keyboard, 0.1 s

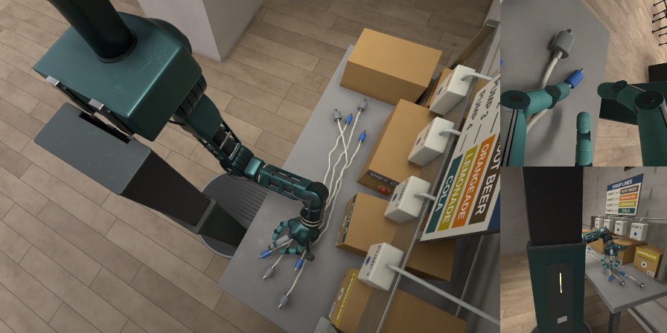R -20 958 59, -71 62 -35, -66 -40 63, 39, tips 0 -28 153, 24 14 153, -24 14 153. Base. Camera 1028, -11 94 33, 99 11 0

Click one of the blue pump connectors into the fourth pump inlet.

> f1
